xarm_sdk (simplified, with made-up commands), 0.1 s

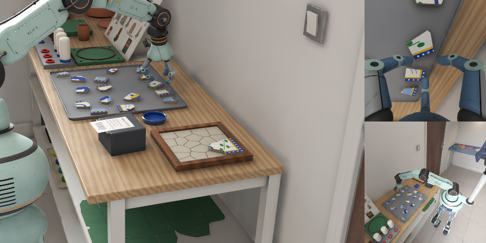R 245 -649 48, 11 -13 -99, -21 -97 11, 57, tips 0 -36 137, 31 18 138, -31 18 138. Base. Camera -1663 16 813, 84 -33 -42, -35 -94 4
arm.set_servo_cartesian([245.4, -649.4, 47.6, 173.9, -7.5, -11.3])
arm.set_gripper_position(338)
arm.move_thumb(0.0, -36.3, 137.3)
arm.move_index(31.3, 18.4, 137.8)
arm.move_middle(-31.3, 18.3, 137.6)
base.move(0.0, 0.0, 0.0)

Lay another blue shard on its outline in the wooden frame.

arm.set_servo_cartesian([280.4, -650.3, 35.6, 173.9, -9.5, -15.3])
arm.move_index(31.9, 18.7, 138.0)
arm.move_middle(-31.5, 18.5, 137.7)
base.move(0.0, 0.1, 0.0)
